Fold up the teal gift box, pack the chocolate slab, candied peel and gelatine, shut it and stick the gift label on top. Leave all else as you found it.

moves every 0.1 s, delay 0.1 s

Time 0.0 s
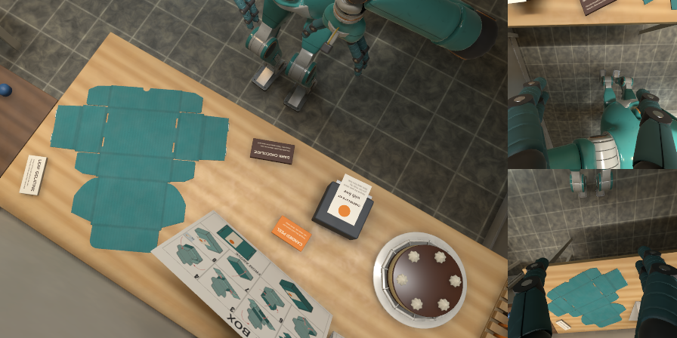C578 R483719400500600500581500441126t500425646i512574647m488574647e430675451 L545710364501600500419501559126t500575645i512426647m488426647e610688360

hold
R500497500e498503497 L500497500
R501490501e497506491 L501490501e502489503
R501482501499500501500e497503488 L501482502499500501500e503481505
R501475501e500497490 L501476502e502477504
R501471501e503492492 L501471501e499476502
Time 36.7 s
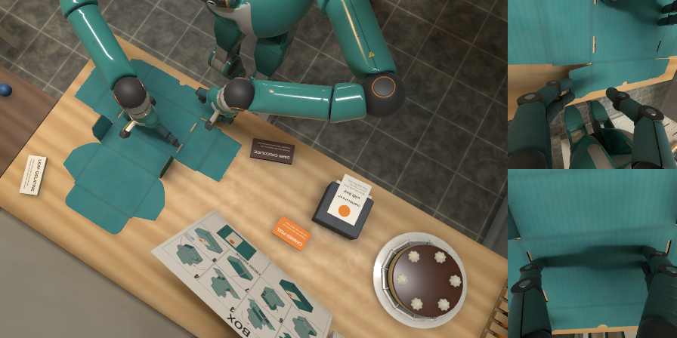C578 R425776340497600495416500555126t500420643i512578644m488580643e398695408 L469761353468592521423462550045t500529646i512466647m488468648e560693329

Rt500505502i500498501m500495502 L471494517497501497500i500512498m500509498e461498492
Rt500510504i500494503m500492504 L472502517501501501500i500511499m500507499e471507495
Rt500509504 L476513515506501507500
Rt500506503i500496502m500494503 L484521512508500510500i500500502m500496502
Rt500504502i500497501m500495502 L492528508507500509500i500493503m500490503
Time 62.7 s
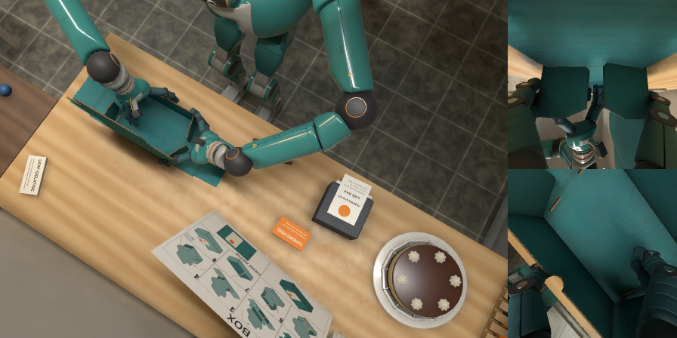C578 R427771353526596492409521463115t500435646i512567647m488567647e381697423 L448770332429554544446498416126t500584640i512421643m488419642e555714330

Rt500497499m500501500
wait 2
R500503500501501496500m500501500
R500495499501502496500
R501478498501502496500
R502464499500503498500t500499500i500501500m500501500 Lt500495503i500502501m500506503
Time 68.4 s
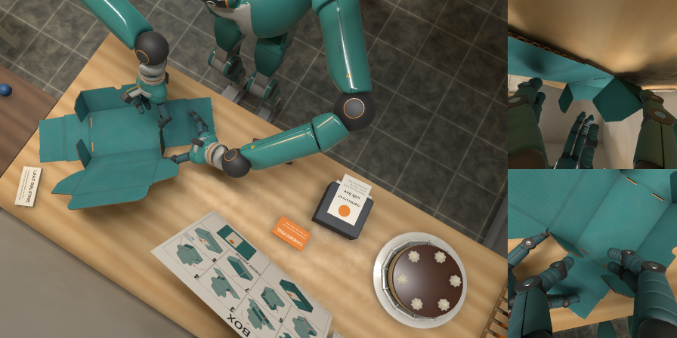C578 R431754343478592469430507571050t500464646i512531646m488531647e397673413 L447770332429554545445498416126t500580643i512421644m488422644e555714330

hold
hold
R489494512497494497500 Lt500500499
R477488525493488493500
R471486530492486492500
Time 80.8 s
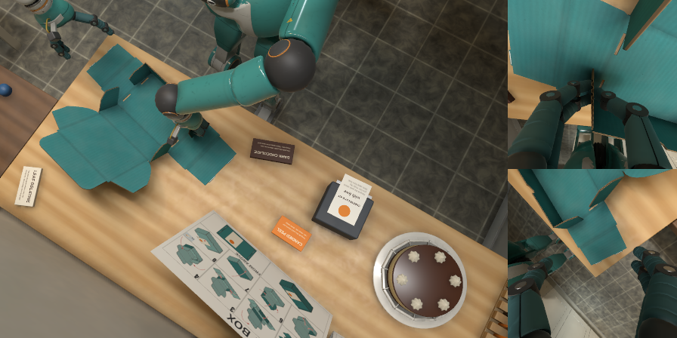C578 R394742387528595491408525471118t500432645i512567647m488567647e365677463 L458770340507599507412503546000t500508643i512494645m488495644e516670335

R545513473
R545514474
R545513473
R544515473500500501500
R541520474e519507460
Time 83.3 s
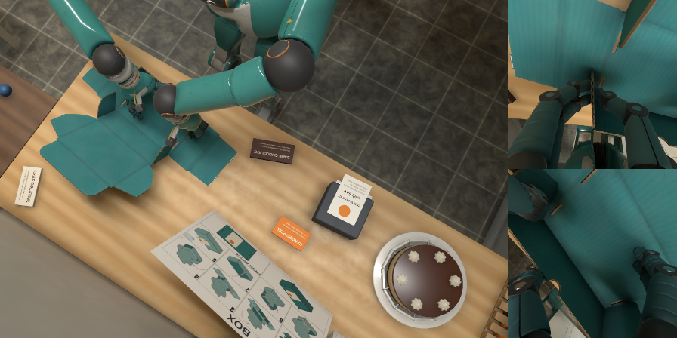C578 R430771357526596491407522469122t500429645i512567647m488569646e381692424 L458769339508599507411503546000t500509644i512492646m488494645e515670335

Rt500510503m500495502 Lt500502499i500497499m500497499
Lt500503499i500497499m500496499
Rt500509503m500494503 L499501499t500511500i500489500m500488501
Rt500509503 Lt500511501m500488502
Rm500493503 Lt500507502i500491501m500490502
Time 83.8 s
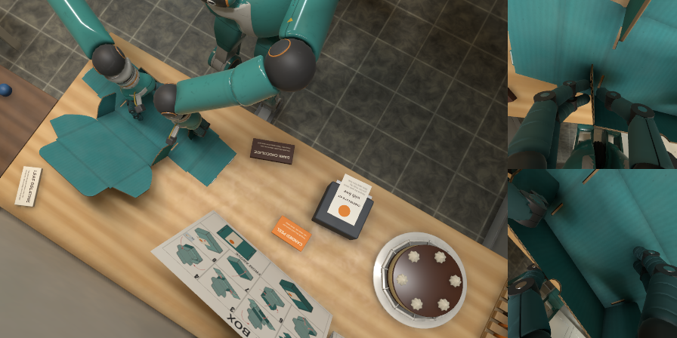C578 R431770356526596490407522470120t500432646i512567647m488570646e381692424 L458769340508599507412503546018t500519644i512484646m488485645e516670335

Rm500492502 Lt500503501
L499498499t500505501i500494501m500493501
Rt500508502m500491503 L500480497t500510500i500490500m500489500
Rm500490503 L502464494500499500500t500504500i500496500m500495500e512479505
L503470489504494500500t500509500i500490500m500490500e513486502
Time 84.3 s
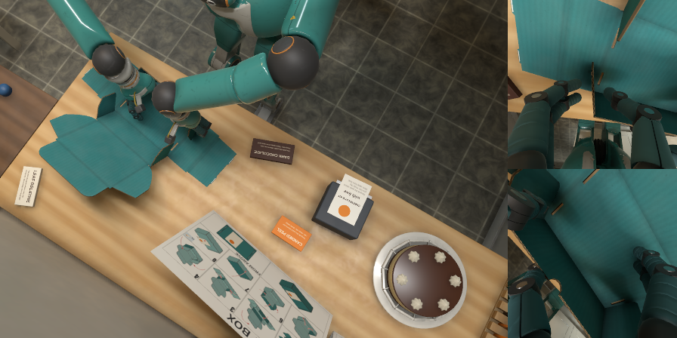C578 R431770356526596490407522470119t500432646i512567647m488570646e381692424 L458760339507599507411503546038t500528645i512473646m488473647e518665336

Rm500489503 L502486483508489500500t500515500i500484500m500485500
L502498479509486500500t500523500i500477500m500477500
Rm500489503 L501499478509485500500t500526500i500474500m500474500
Rm500489503 L501500478509485500500
Rm500488503 L502500478510485500500
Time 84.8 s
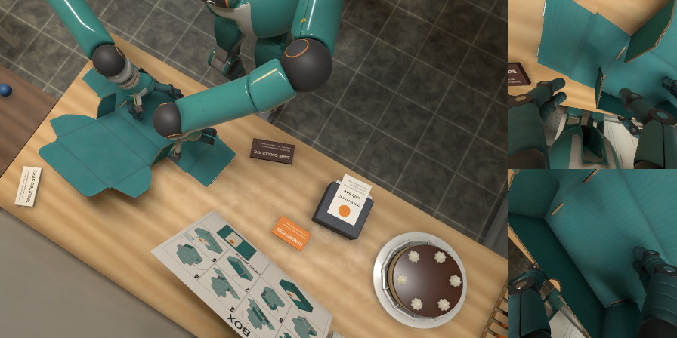C578 R431770356526596490407522469119t500432646i512567647m488569646e381692424 L459756329503597524403498522092t500555646i512446647m488446647e523670333

Rt500507502 L502500478510485500500
L502501478509485500500
L501502480509485500500
Rm500487503 L500503483509485500500t500502500i500498500m500498500
L499505485509485500500t500509500i500491500m500491500
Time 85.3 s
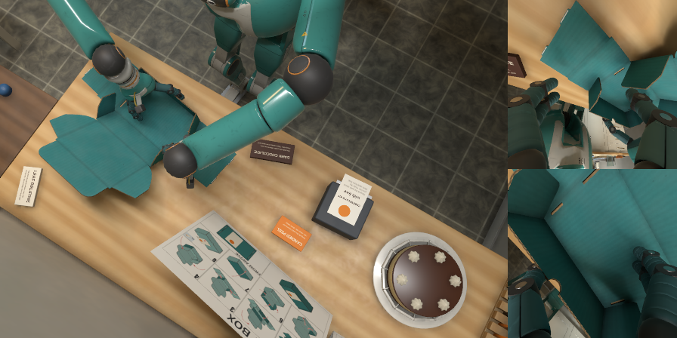C578 R430770356526596490407522469119t500432645i512567647m488569646e381692424 L460756319494591540400496493100t500559646i512442647m488442647e524678330

L498507487509486500500i500491500
Rm500487503 L496509490509486500500
L495511494510485500500
Rm500486503 L494512496510485500500
L495512496509486500500
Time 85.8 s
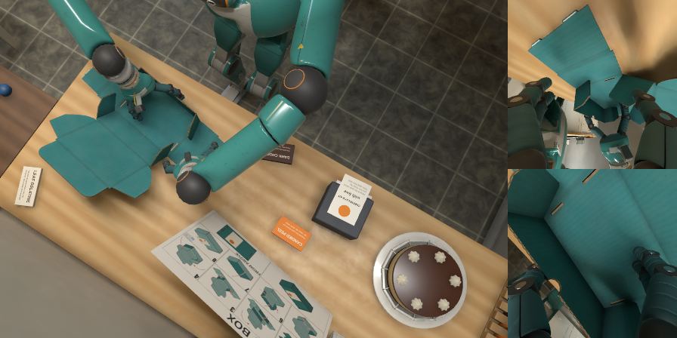C578 R430771356526596490407522469119t500432645i512567647m488568646e381692424 L458760316481583552406500466117t500568645i512434647m488434647e523688329

L496508498505491501500
L498504499
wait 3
Rm500486504
hold
L499502499
hold
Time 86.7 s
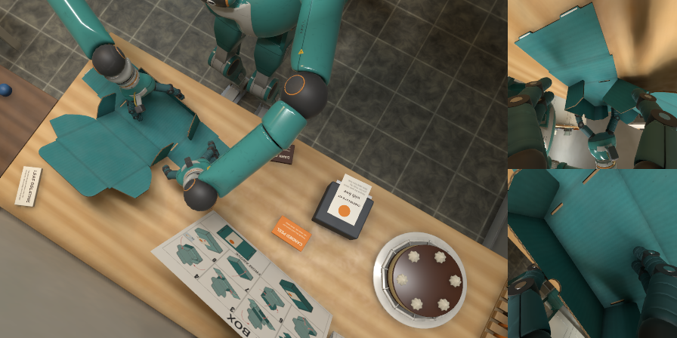C578 R430770356526596490407522469119t500431645i512567647m488567647e381692424 L457762315476581554409501459117t500568645i512434647m488434647e524690329

hold
hold
L493507500504493500500t500504500i500496500m500496500
L487514502509487500500
L485518503511485500500t500506500i500494500m500493500
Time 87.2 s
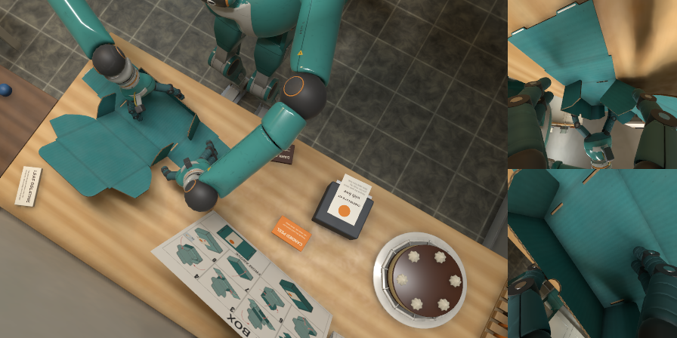C578 R430770356526596490407522469118t500432645i512567647m488567647e381691424 L454765316471577557413504450123t500571645i512430647m488431647e523694329

L485517503510486500500t500502500i500497500m500497500
Rt500508503 L484516506508491500500t500506498i500494498m500494498
L484515510506497501500t500503499i500497499m500497499
Rt500509503 L485512515503503502500t500507497i500493497m500493497e487509504
L490508518501507504500t500501500i500499500m500499500
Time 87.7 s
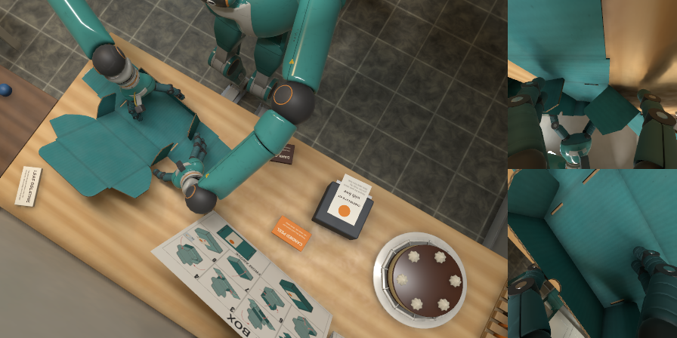C578 R430770356526596490407522469119t500431646i512567647m488567647e381691424 L446773322464569563419511442126t500578644i512424645m488423645e518702330

L498502518499507506500t500506496i500494496m500494496
L507499517500504508500
L510493516501501508500t500504497
L509492516503499507500t500502499
Rt500510502 L507492517504496507500
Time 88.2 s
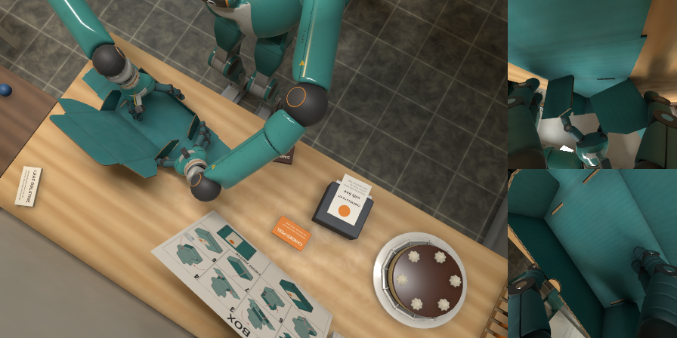C578 R430770356526596490407522469119t500431646i512567647m488567647e381691424 L449771331458563565416501446126t500585639i512418642m488418642e529700328

Rm500486503 L506495518504493506500
L501497515503491504500t500498501
L496499510503489503500t500497502
L493501508502488503500t500496502
L493502506502489503500t500498501i500502502m500504502
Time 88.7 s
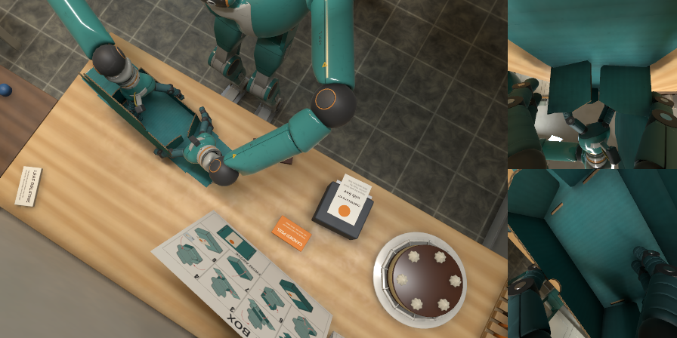C578 R430770356526596490407522469117t500433645i512567647m488567647e381691424 L448769337442556559428498430126t500588638i512418641m488417641e542699327

Rt500508503 L495500500t500498501i500503502
L496499495500501501500t500500501i500504502m500504502
L497500495t500495503
Rt500508503 Li500501500
L499501499t500491504i500502501m500503502
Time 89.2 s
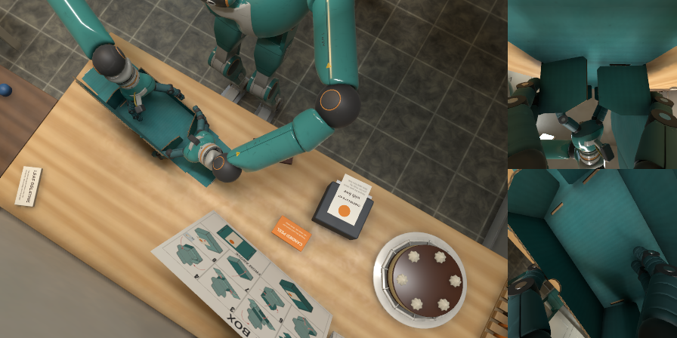C578 R430770356526596490407522469118t500431645i512567647m488567647e381691424 L447769336438554557431498428126t500587639i512422643m488421643e543699327

Lt500494503m500504502
Lm500505502
Li500502501m500506502
R499508502502501497500t500509502 Lm500505502
R501502508501507497500
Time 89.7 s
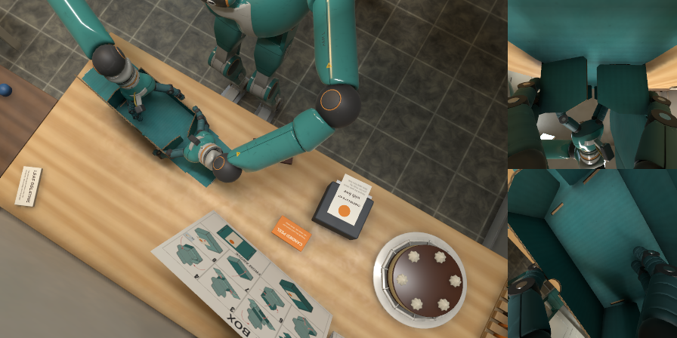C578 R431770356526596490407522469118t500432646i512567647m488567647e381692424 L447769336438554557431498428126t500584640i512423644m488423644e543699327

R502493513501513497500t500504501i500496500m500489501 Lm500503502
R502473511501511498500t500497499i500488500m500491499 L499501500
R501455505i500488500m500495498 Lt500497502i500503502m500505503
R500459504500505499500t500495499i500488500m500493499 Lt500496502i500504502m500507503
R498474505498510500500i500488500m500490499 Lt500494503i500505502m500508503
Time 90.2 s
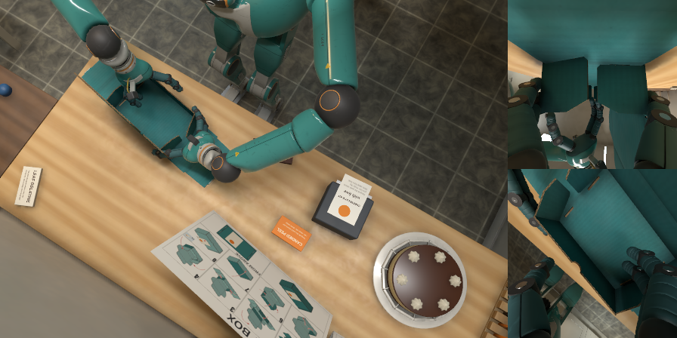C578 R431755360526596486404524484104t500432646i512555647m488551647e378682430 L447769336438554557431497428126t500583641i512424645m488423645e543699327

R497486505497515500500i500488500m500489500 Lt500493503i500506502m500509503
R496492506496517500500i500488500m500489500 Lt500491505i500507503
R496496506496518501500i500488500m500488500e497485512 Lt500489505i500509504m500510504
R496497506496518501500i500488500m500488500 Lt500488506i500511504m500511504
R496497505496518501500i500488500m500489500 Lt500490505i500509504m500509504
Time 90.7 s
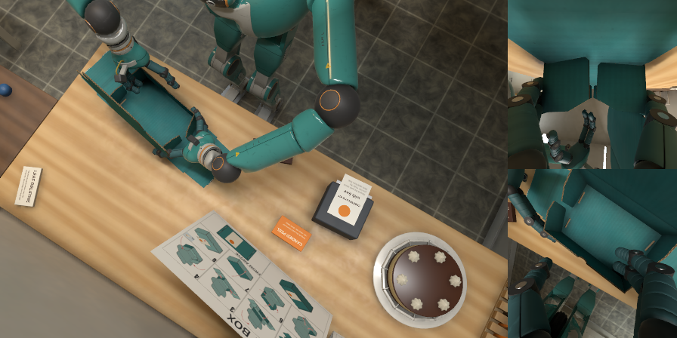C578 R429750363518594471403522513088t500431646i512537647m488535647e376674436 L447768336438554557431497428126t500581642i512426646m488426646e542699327

R495497506496519501500i500495500m500495500 Lt500493504i500507503m500507503
R495497506495519501500i500495500m500496500 Lt500493503i500505502m500506502
R495497506495518501500t500517501i500495499m500495499 Lt500494503i500504502m500505502
R495497505496518501500t500532500i500485496m500484495 Li500504501m500504502
R495497505496519501500t500515499i500498500m500500499 Lt500495503i500503501
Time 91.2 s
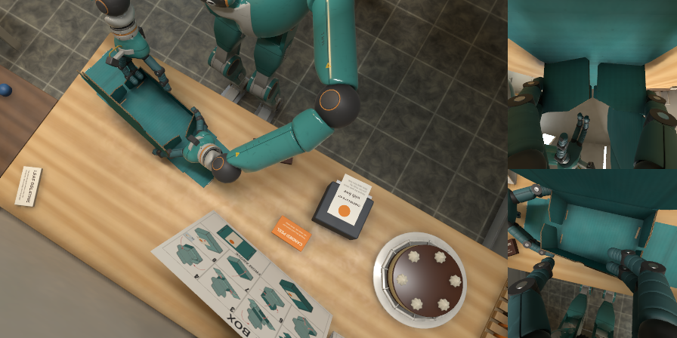C578 R426748366504591459413523543063t500445647i512526646m488524646e375670440 L447769336438554557431497428126t500582642i512425646m488425646e542699327

R495498505496519501500t500512498i500502501m500504501 Lm500504502
R494498505495518500500t500509499i500510502m500512502 Li500502501m500504502
R487498508494513496500t500511500m500508501
R479498512493507491500t500502500i500503500m500503500e482505535
R471500515492503487500t500508499i500494499m500494499e476509553 Lt500495502
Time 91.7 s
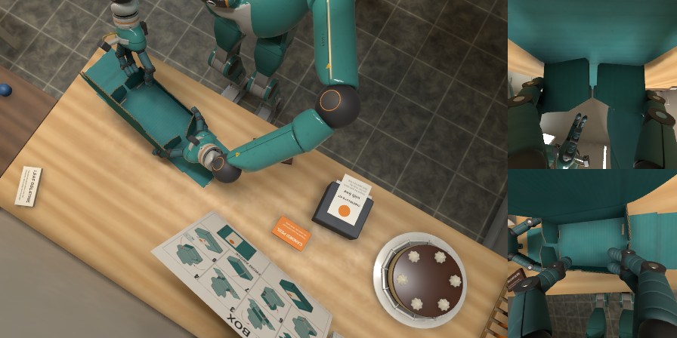C578 R420746370497587450429533562052t500462646i512531647m488531646e371670448 L447769336438554557431497428126t500582642i512425646m488424646e543699327

R466504516492500484500t500502500i500501500m500501500e477514563
R466507514491498483500t500511498i500495499m500495499e483517563
R471513510491498484500t500502501i500505501m500505501e490516550 Li500502501m500504502
R482529500492498486500e493522523
R494542491494498489500t500497501e494529498
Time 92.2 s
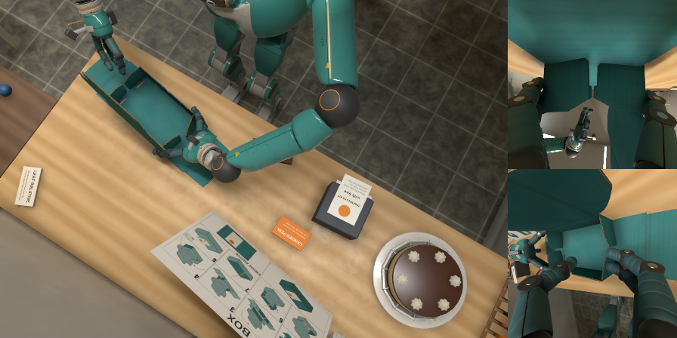C578 R406753376522575437441561553046t500468646i512530647m488531647e364679474 L447769336439554557431497428126t500582642i512424646m488423646e542699327

R507534484496499493500t500499500i500502500m500502500e496527483
R516516481
R520505480
R519501481500500500500
R512500488
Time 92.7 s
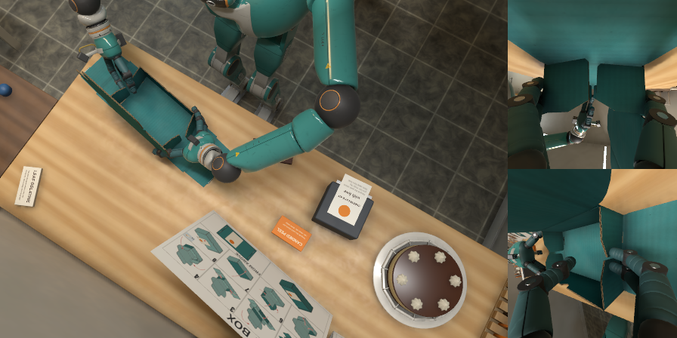C578 R413762366527571435444567550049t500467646i512533647m488533647e363690463 L447769336439554557431498428126t500581642i512424646m488423646e542699327

hold
R500501500
Lt500494503i500505502m500508503
Lt500484506i500514504m500517505
R500500500 Lt500470509i500525506m500528507
Lt500459510i500533507m500535507
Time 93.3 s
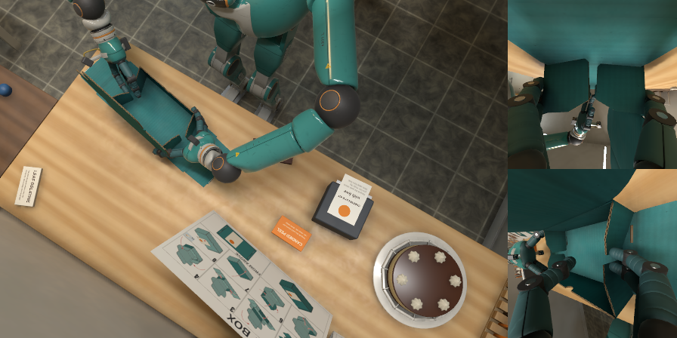C578 R414762365527571435444567550049t500467646i512533647m488533647e363691461 L447769336439554557431498428126t500580643i512426647m488427646e543699327

R497499502 Lt500460509i500533506
R484495515501499499500 L499505500t500460509i500534506m500532506
R471491528503498498500t500504500i500496500m500496500 L499509501
R468492529504497499500t500505499i500496499 L500509501m500533506
R472498522506496500500t500516496i500488498m500488498e500490525
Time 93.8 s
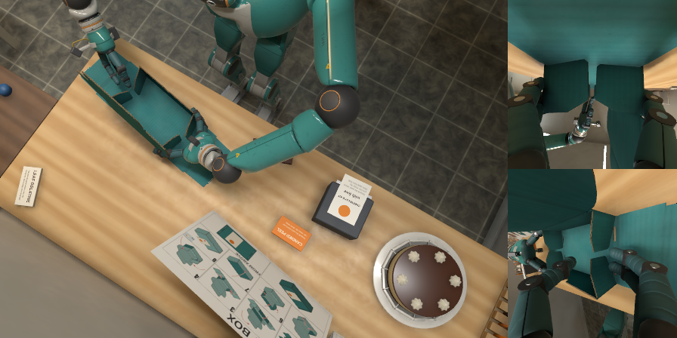C578 R405759375529573438444566550044t500469645i512530647m488531647e363682472 L447769336438553558431497428126t500578643i512426647m488428647e542700327

R473501519508495500500t500504499i500497499m500497499e499505521 Lt500458508i500533506m500532506
R468502522511494500500t500498501i500500501m500499500e498508522
R462505526513492501500m500503501e499504517
R462513525514491500500i500502501
R466521521513492499500
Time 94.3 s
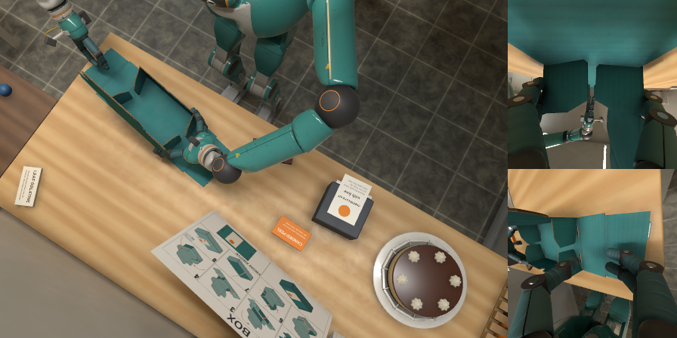C578 R387763389535584458438554556039t500471645i512528647m488527646e363685481 L447769336438553557431497428126t500577644i512426646m488427646e542700327

R479519513509495499500
R492508505504498500500
hold
hold
hold
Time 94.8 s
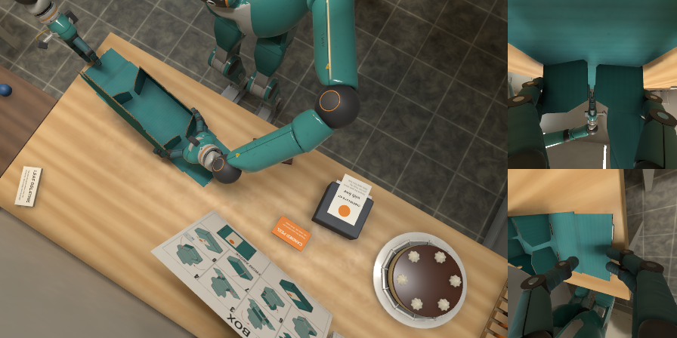C578 R382768393538587467436550558039t500471646i512528647m488527646e362687480 L447769336438553557431497428126t500577644i512425646m488427646e542700327

R499500499
R499500498
R498500498
R498500498
hold
hold
